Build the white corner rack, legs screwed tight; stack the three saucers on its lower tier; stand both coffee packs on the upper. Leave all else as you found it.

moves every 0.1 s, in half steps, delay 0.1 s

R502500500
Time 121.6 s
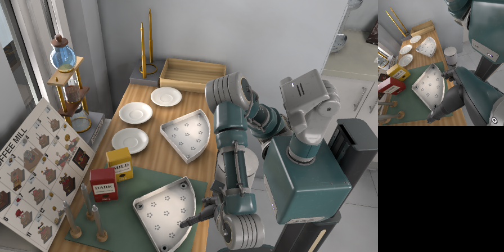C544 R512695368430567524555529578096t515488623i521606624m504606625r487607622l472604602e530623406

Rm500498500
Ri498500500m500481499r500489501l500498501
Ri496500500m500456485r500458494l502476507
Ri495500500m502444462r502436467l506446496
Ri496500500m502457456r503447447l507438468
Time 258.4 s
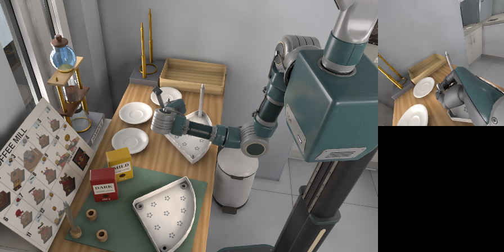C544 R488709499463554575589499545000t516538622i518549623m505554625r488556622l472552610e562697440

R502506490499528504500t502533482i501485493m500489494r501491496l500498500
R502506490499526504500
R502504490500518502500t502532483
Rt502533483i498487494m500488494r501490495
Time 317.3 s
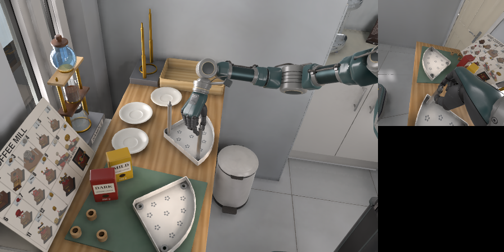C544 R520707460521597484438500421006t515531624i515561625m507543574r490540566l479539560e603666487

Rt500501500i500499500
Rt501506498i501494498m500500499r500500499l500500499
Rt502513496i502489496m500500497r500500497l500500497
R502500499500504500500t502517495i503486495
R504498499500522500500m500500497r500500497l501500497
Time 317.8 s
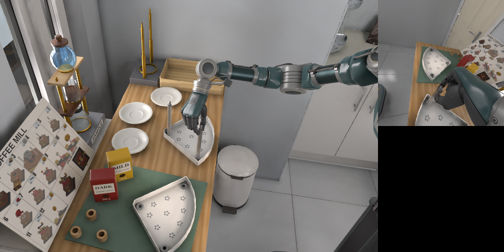C544 R520707460520597484438500422003t515533624i516558625m507543572r491540564l479539557e604667487

R504498501500544500500i502486495m500500497r500500497l501501497
R506500501500574500500m500500497
R506500501500598500500m500500497r500500497l500500498
R508500502500610500500m500500497r499500497l500500498
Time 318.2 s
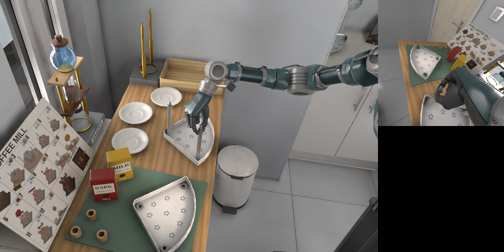C544 R520707461514597478414501450003t514533624i516558625m507543569r491540561l479540555e612669489

R506500500500610500500e565542481
R507500498500612500500m500500497r500501498l500501498
R507502498500614498500
R507502496500614498500
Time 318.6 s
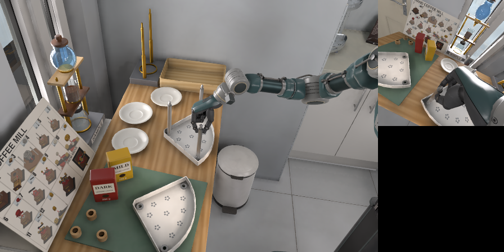C544 R520707460494596474403500524003t514533624i516558625m507544566r490540558l479540552e625677487

R505502495502616499500t503515495m500501498r499501499l500501499
R506504493502616499500
R504504493500616498500
R502504490501614496500i502487495r500501499
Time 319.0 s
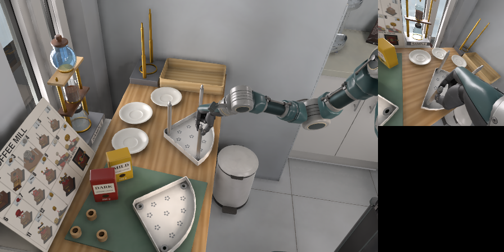C544 R521707461476596488457500590004t514533624i516558625m507545563r490541557l478541551e619691460

R501504490501614496500
R501504488501614496500
R499502489501616496500e402464392
R498502491501616496500e397444362
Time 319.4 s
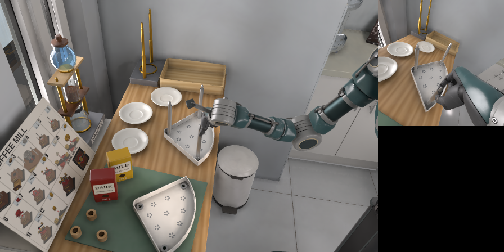C544 R521707460474596506525501597003t513533624i516558625m507545563r490542556l478541551e607690444

R497504489501614496500t506516495r500501499e393420351
R500504484499598496500e401406378
R502504484499580496500e417408427
R501504488499548498500e447436466
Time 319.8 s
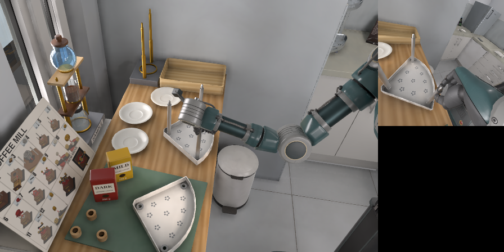C544 R520707461485596522584501555003t516533624i516558625m507545563r490543556l478541551e587676418

R502504490500520498500
R504502493t500515495
hold
hold
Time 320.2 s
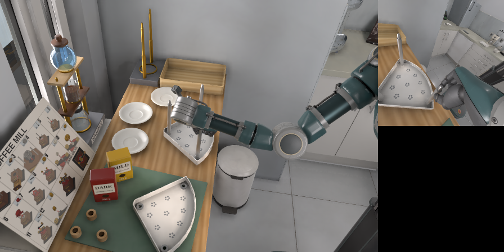C544 R520707460489596525591500541003t518533624i516558625m507545563r490543556l478541551e581668413

hold
R500502494t499509498i501493498
R499504496496492499500t500501500i500499500
R499504498496470499500t500499500i500501500e521528516
R501502502498446500500t500498500i500502500e549558533
R502500507500418500500t500498500e576584565
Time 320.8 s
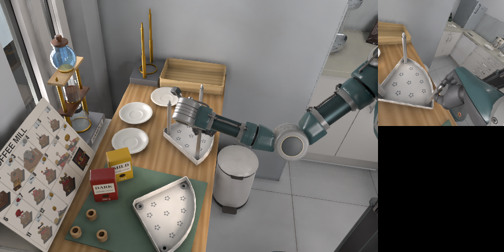C544 R520707460485597522582500557006t517532624i516561625m507545563r490543556l478541551e586674416

R502498507500398502500t500497500i500502500e592588602
R503498503500388500500t500497500e598576634
R504498501498386500500t500498500i500503500m500500501r500500501e595552629
R501500502498386500500t499499500m500498504r500499502l501498503
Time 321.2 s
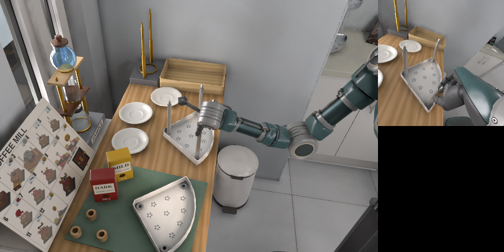C544 R520707461476597509533499594010t517529624i516562625m507545563r490543556l478541551e600687432

R499498504498388501500i499503500m500499507r500498506l500498505e585518612
R499498504500388502500t498499500m500500505r500499504l500499504
R499496506500388502500m499500503r500497504l500500502e570486623
R497496505498388501500m499500502r500498504l500500502
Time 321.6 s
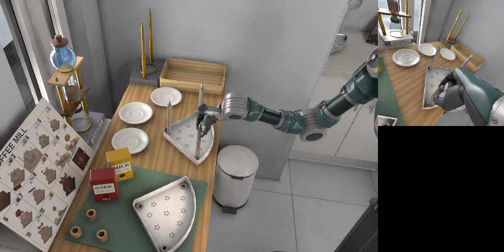C544 R520708460478597489456500590011t516528624i515566625m507543569r490541561l478540555e617692455

R495494505498388501500
R493494502498386501500m500500502
R491492504497388503500m500500502r500501501l501500502
R491492504497388503500m500500502r500501501
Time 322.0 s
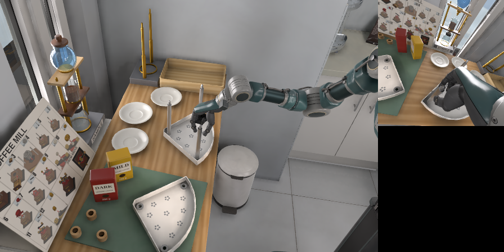C544 R520708460496597476403501523012t515528624i515566625m506543571r490539564l478539557e625681482

R491492502497388503500m500500502r500501501
R492492500498388501500m500500502r500500501l500500501e431448528
R492492498498392501500m500501502r500500501e413460501
R493492494497404503500
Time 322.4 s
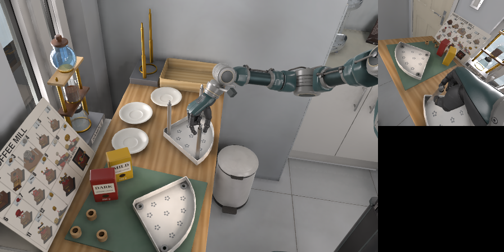C544 R520708461512597478410502457012t515528624i515566625m506543573r490540566l479539559e618672490

R497492495497422503500
R500494498498452501500
hold
R502498499
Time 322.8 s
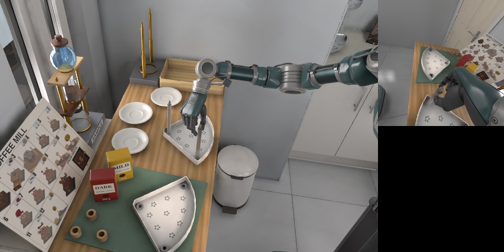C544 R519707461521596484439500421012t515528624i515566625m506544574r490540566l479539559e603666487

hold
hold
Rt500505500i501495500
hold
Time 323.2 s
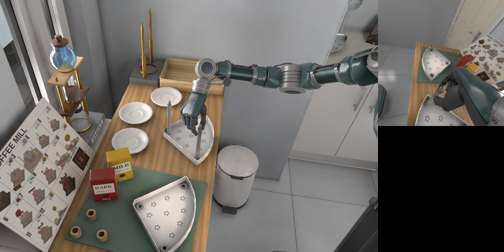C544 R519707461521596484438500421011t515528624i515565625m506544574r490540566l479539559e603666487

Ri501495500
Rt499499500i500495500
Ri500495500
Ri500495500
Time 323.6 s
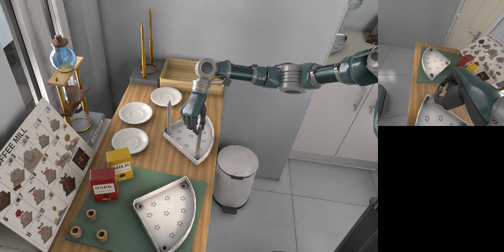C544 R519707461521596484438500422007t515530625i516560626m506544574r490540566l479539559e603666487

Rt500504499i500497499
Rt501511498i501492497m500500498r500501498l500500499
Rt501516495i502487494m500500497r500500497l501500497
Rt502517495i503485494
R504498499500512500500i503484494m500500497r500500497
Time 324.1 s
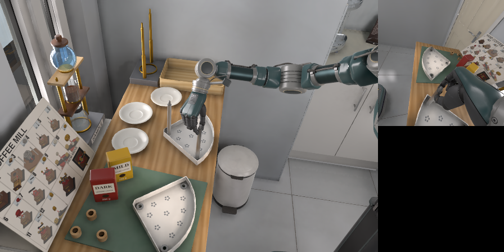C544 R519707461521596484438500421004t515532624i516557625m506544572r490540564l479539557e603666487

R504498499502532500500m500500497r500500497l501500498
R508498500502560500500m500500497l500500498
R510500501502588500500m500500497r500500497l500500498
R510500501500606500500i502485494m500500497l500500498
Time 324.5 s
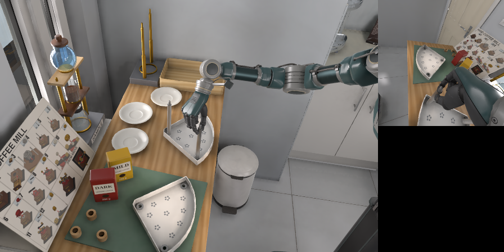C544 R519707461515597479418501442004t514532624i517557625m506544569r491540561l479539555e614669490

R510500501500610500500e574538492
R509502498500610500500m500500497r500501497l500501498e554550466
R507502496500612500500e532562438
R508502494500614498500
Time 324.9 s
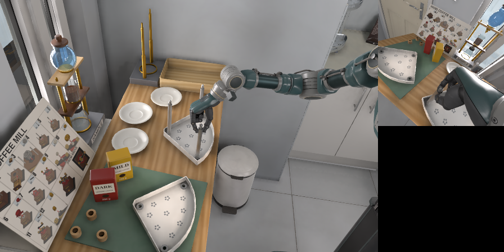C544 R520707461499597474400500504004t514532624i516557625m506544566r491540559l479540553e624676488

R508502494500616498500t504515495m500501498r499501499l500501499
R508504492502616499500
R507504489502616499500
R507504489501614496500m500500499r500502499l500501499
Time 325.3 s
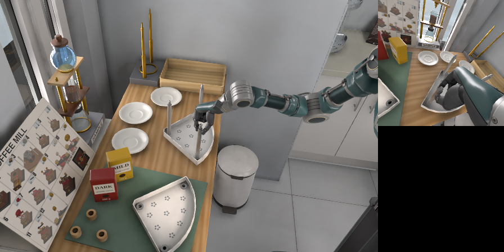C544 R520707461479596484440500580004t514533624i516558625m507545563r490541557l478541551e621690463

R505504487501614496500e417504388
R503504486501614496500e409486396
R502504486501616496500e403472401
R499502489501616496500e399458371
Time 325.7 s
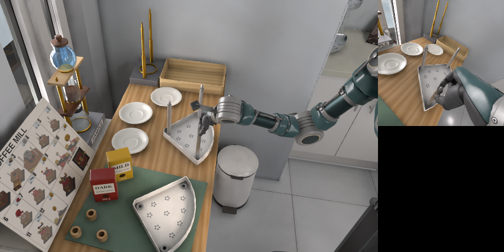C544 R520707461473596501505500600004t514532624i516557625m507545563r490543556l478542551e609690447

R499502489501616496500e394434347
R500504485499606496500e396412358
R498504485499590496500t506516496e407402404
R497504487499564496500e428418449
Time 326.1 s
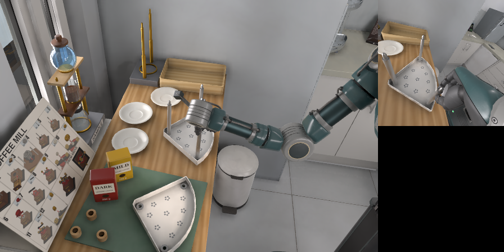C544 R520707461484596521580501560004t514532624i516557625m507545563r490543556l478542551e585674417

R499504489500534498500e462454480
Re487482495
hold
hold
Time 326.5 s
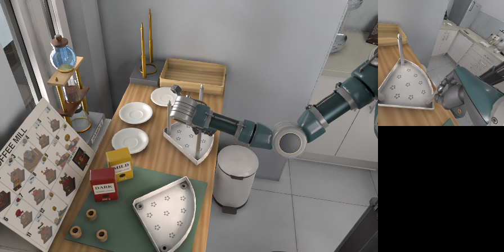C544 R520707461489596524591500541004t516532624i516558625m507545563r490543556l478542551e581668414

R500504494t501512496i502488496
R499504496498492500500t500505499i500495499
R499504498498470500500t500499500i500501500e521530514
R500504500498446500500t500498500e548558531
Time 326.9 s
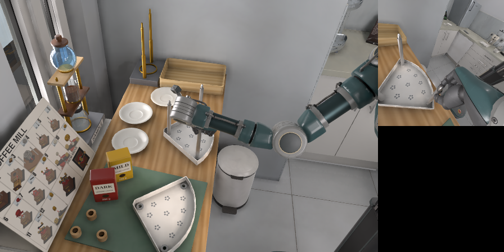C544 R520707461488596524590500544004t516533624i516559626m507545563r490543556l478542551e582670414

R501502504498418500500t500497500i500500499e577584563
R503498505500398500500t500497500i500501499e592588600
R506500501500388500500t500496500i500503499e600576610
R506500501498386500500t500498500i500504500m500500501
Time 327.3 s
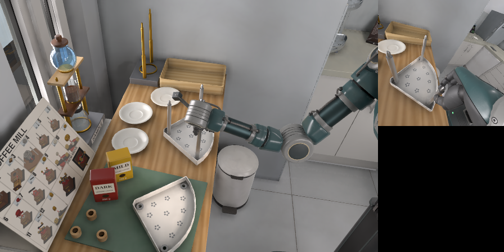C544 R519707461479596516559500581008t516530624i516560625m507545563r490543556l478542551e594683426

R501498502498388501500i499504500m500500502r500499502l500499501e591538595
R499496504500388502500t499500500m500499507r500498506l501498505e584520623
R499498506500388502500m500499504r500498504l500498504
R498498508500388502500m500499507r500498507l501498506e567488624
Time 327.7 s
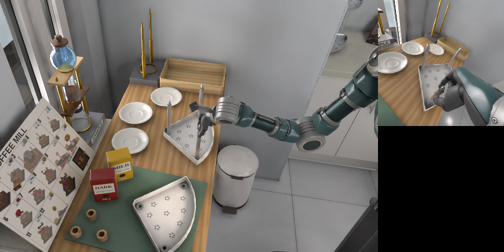C544 R519708461475597496484500599012t516528624i515565625m507544565r490542558l478541552e613692447

R497496505498388501500m500500505e556472620
R495494505498388501500m500500505r500499505l501499504
R493492504498388501500r500500502
R493494504497390503500m499500502
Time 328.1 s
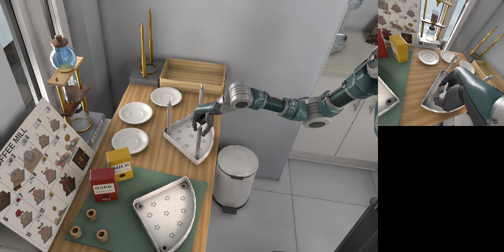C544 R520708461486597480419501558012t515528624i515566625m507543572r490540565l479539558e624687471

R493494502497390503500
R491494502498390501500
R491492502498390501500e429450529
R492492500497392503500e411460500
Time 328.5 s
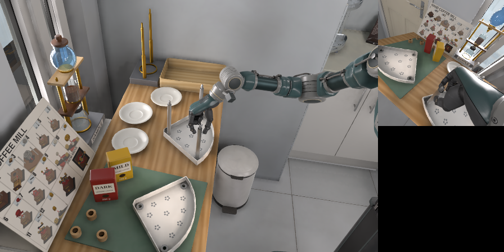C544 R520708461505597475401502485012t515528624i515566625m506543574r490540566l479539559e621674488

R493494494497402503500e411466486
R495492495498420501500
R499494496500452502500
R502496499
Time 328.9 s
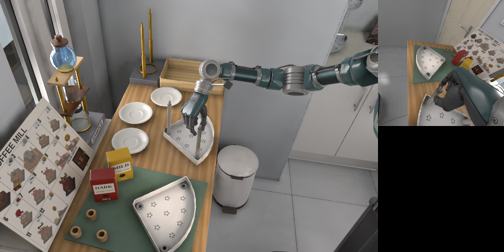C544 R518708461521596483436500423012t515528624i515566625m506543574r490540566l479539559e602666486

R505498497500498500500
R504498499
hold
Rt499505500i500497500
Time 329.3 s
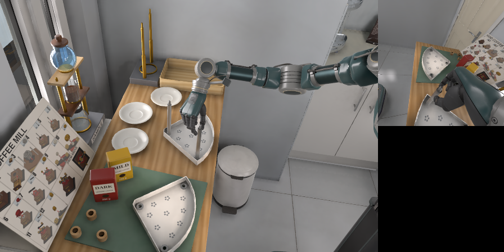C544 R519707461521596484438500421012t515528624i515566625m506543574r490540566l479539559e602666486

R505500497
Ri500496500
R505498497t500502500i500496500
Rt501499500
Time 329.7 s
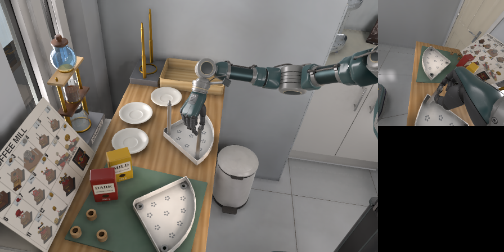C544 R519708461521596484438500421007t514532624i515563625m506543574r490540566l479539559e603666486

Ri501496500
Ri501496500
Ri500496500
Rt500506499i500496499
Rt501512497i501491496m501500497r500500498l500501498
R504498499500512500500t502517495i503486494r500500497l501500497
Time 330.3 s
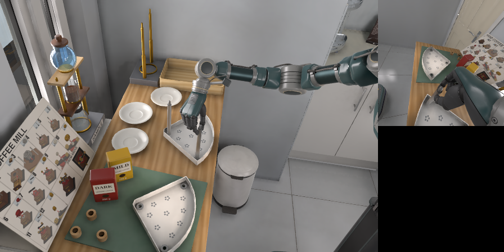C544 R519707461521596484438500421006t515531624i516559626m506543574r490540566l479539559e602666486

R504498499500532500500m500500497
R506498500502560500500t502513496i502488496m500500497r500500497l501501497
R508500500502588500500t501508498i500492498m500500497r500500497l500500498
R510500501500606500500t502509498i500491497m500500497l500500498
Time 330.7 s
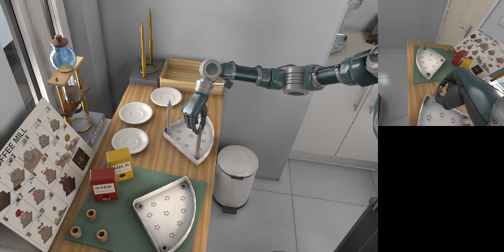C544 R519708461517596480423501436003t514533624i517558625m506544571r490540562l479539556e609669488

R511500499500610500500t503511497i501489496m500500497r500500497l500500498e577540491
R509500498500610500500t503513496i502486495m500500497l500501498e555550462
R507502496500612498500t504514495i503485494m500500497r500501497l500501498e531562434
R508502494500614498500m500500497
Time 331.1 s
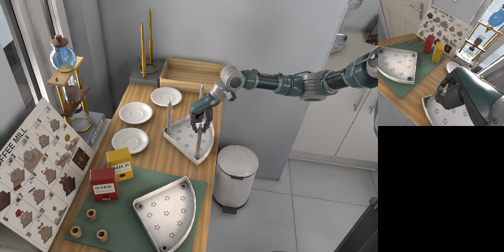C544 R520707461497596474401500514003t514533624i516559625m507544567r491540559l479540553e626680484

R508502494502616499500m500500497l500501499
R506502491502616499500t504514496i502486495m500501498r499501499l500501499
R505502489502616499500
R505504489500614498500
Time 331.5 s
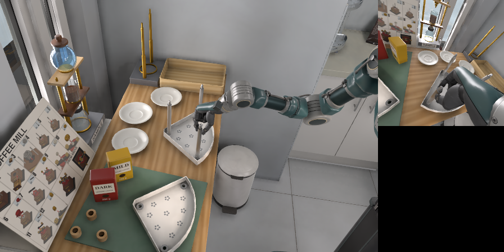C544 R520707461481596482433500574003t514533624i517558625m507544564r490541557l478541552e624689468

R503504488501614496500r500501499l500501499e418502392
R501504488501614496500e408484400
R501504488501616496500e400470406
R499502489501616496500e398456383
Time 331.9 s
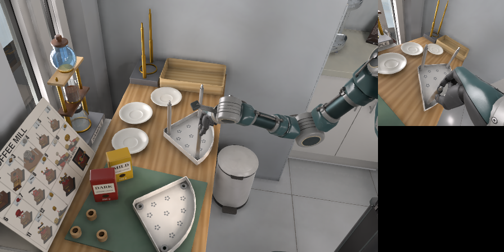C544 R520707461473596501505501600003t514533624i517558625m507545563r490542556l478542551e609690446

R496502491501616496500e394432357
R497504489501606496500t506516495m500500499r500501500e396410364
R499504487499590496500e406402406
R499504487499564496500e430420451
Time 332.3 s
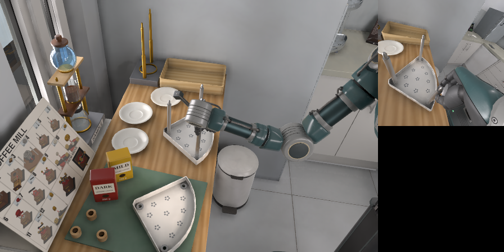C544 R520707461482596520575501566003t513533624i517558625m507545563r490542556l478542551e589678421

R501504490499534498500e460454479
hold
hold
hold
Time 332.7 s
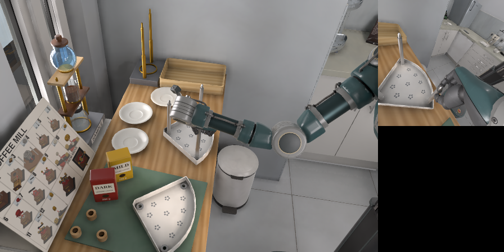C544 R520707461489596524591500541003t516533624i517558625m507545562r490543556l478542551e580668414

R502498499500500500500
hold
hold
hold
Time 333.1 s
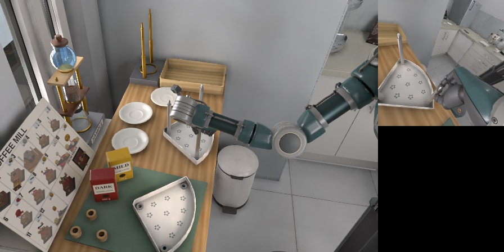C544 R520707461489596524591501541003t516533624i517558625m507545562r490543556l478542551e581668414

R502498499500500500500
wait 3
R503502497500498500500t502511497i501490497
R501504496499492498500t500504499i500496499
R502504499499472498500t500499500i500501500e523528514
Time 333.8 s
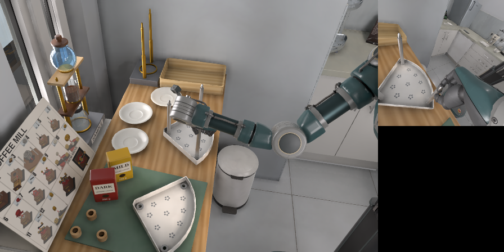C544 R520707461489596524591500541003t516533624i516558625m507545562r490543556l478542551e581668414

R503504503500446500500t500498500i500501500e550558531
R505502505500418502500t500498500i500501500e581586562
R505498505500400502500t500498500i500502500e594588600
R505500503500390500500t500497500i500503500e599576612
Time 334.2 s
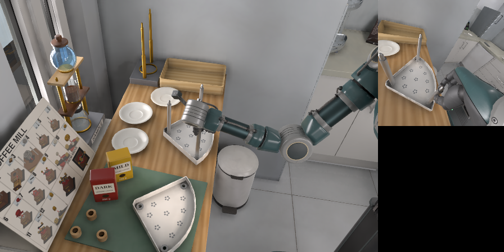C544 R519707461480597517566500575007t516531624i516561626m507545562r490543556l478542551e590678420

R503502503500386500500t500497500
R501500502498386501500e593540596
R499496504500388502500t500499500i500502500m500499504r500498502l500499501e586520623
R500496506500388502500i499502500m500498507r500499504l501498505
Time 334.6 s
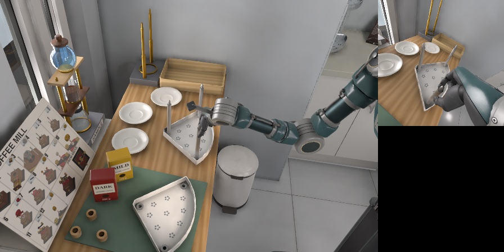C544 R520708461475597498494500600011t516528624i516563626m507545562r490543556l478542551e609691440

R499496506498388501500t499500500m500499509r500497505l500498504e569488625
R497496503498388501500m500500507r500499506l501498506
R495494505500388502500r500500504
R495494505497388503500m500500502r500500504l501499504
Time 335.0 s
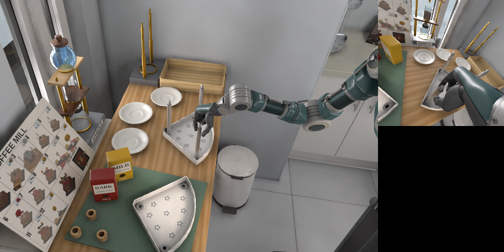C544 R520708461484597481425501566012t515527624i515565626m507543572r490540562l478539556e623690465

R493494502497388503500m500500502
R493492502497388503500r500500502
R492492500498390501500
R492492500498390501500e429448529
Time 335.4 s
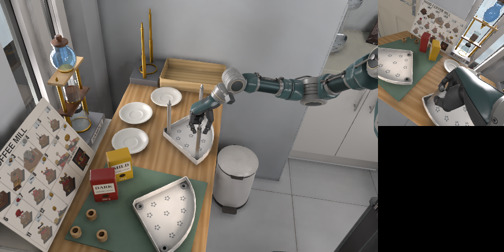C544 R520708461505597476401501485012t515527624i515565626m507543574r490540566l479539559e621675488

R492494498498392501500e411460500
R493494494497402503500
R497494495497420503500
R501494496498452501500
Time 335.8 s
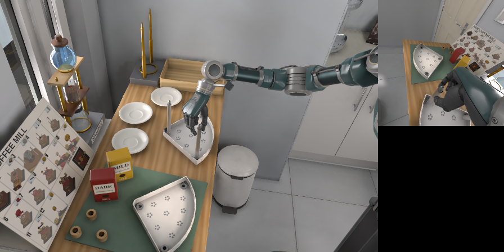C544 R519708461518597482428501431012t515527624i515565626m507543574r490541566l479539559e609669488

hold
hold
hold
hold
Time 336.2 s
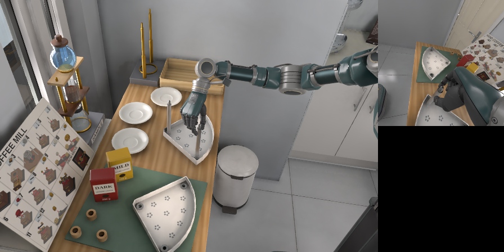C544 R519707461521596484438500421012t515527624i515565626m507543574r490541566l479539559e603666486

Rt500505500i500495500
hold
Ri500494500
Rt500504500i501494500
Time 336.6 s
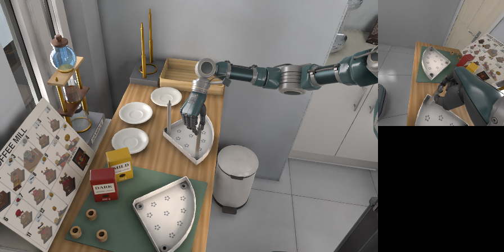C544 R519708461521596484438500421006t515531624i515561626m507543574r490541566l479539559e602666486

Rt500499500
Rt500505499i501494498
Rt501511496i502489495m500500497r500500497l500501498
Rt502517495i503485494l501500497
R502498499500512500500m500500497
